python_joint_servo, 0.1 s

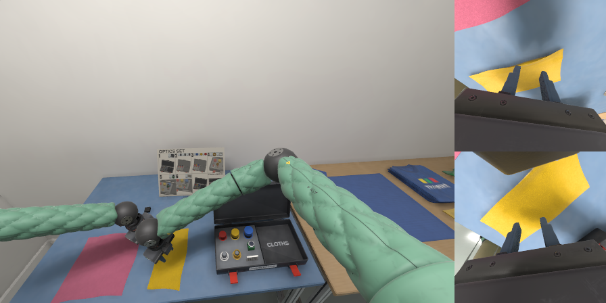R joints 79 -4 -116 100 -113 73 -134, 502 271 81, 13 -5 -99, 91 -40 14, 38. L joints 74 71 -111 119 70 -48 -60, 567 357 80, 8 -24 -97, 91 -38 17, 38. Torso joints 858. Base. Camera 153 11 837, 83 2 -55, 2 -100 1
right.servo_j([1.377, -0.078, -2.022, 1.750, -1.976, 1.277, -2.330])
right.gripper.move(0.038)
left.servo_j([1.286, 1.235, -1.935, 2.083, 1.219, -0.833, -1.055])
left.gripper.move(0.038)
torso.move(0.858)
base.move(0.000, 0.000, 0.000)

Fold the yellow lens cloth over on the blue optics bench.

right.servo_j([1.391, -0.032, -2.023, 1.767, -1.963, 1.198, -2.507])
left.servo_j([1.277, 1.237, -1.923, 2.107, 1.195, -0.885, -0.878])
